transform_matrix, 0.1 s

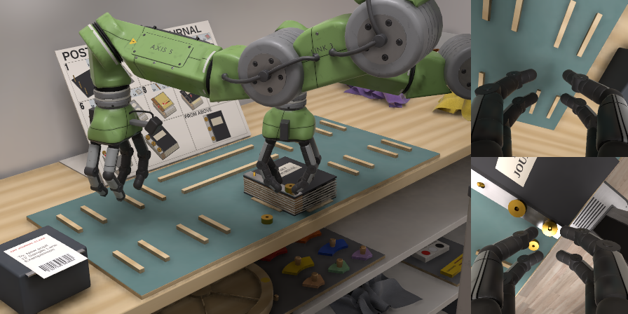R 334 63 76, 0 0 -100, -83 -55 0, 27, tips 18 -22 147, 18 21 147, -18 17 145, -18 -17 145. L 481 330 110, 0 0 -100, -32 95 0, 32, tips 18 24 147, 18 -24 146, -18 -24 147, -18 24 146. Base. Camera -495 939 626, 69 -62 -38, -67 -74 -2
right matrix: 0.553 -0.833 0.001 0.334 -0.833 -0.553 0.003 0.063 -0.002 -0.003 -1.000 0.076; gripper: 0.027; thumb: 0.018 -0.022 0.147; index: 0.018 0.021 0.147; middle: -0.018 0.017 0.145; ring: -0.018 -0.017 0.145
left matrix: -0.947 -0.323 0.004 0.481 -0.323 0.947 -0.002 0.330 -0.003 -0.003 -1.000 0.110; gripper: 0.032; thumb: 0.018 0.024 0.147; index: 0.018 -0.024 0.146; middle: -0.018 -0.024 0.147; ring: -0.018 0.024 0.146
base: 0.000 0.000 0.000

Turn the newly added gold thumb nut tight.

right matrix: 0.879 -0.477 -0.002 0.328 -0.477 -0.879 0.001 0.056 -0.002 0.000 -1.000 0.075; gripper: 0.028; index: 0.018 0.022 0.147; middle: -0.018 0.021 0.147; ring: -0.018 -0.020 0.146
left matrix: -0.946 -0.324 0.004 0.481 -0.324 0.946 -0.001 0.330 -0.004 -0.003 -1.000 0.110; thumb: 0.018 0.023 0.147; index: 0.018 -0.025 0.147; middle: -0.018 -0.023 0.147; ring: -0.018 0.023 0.146
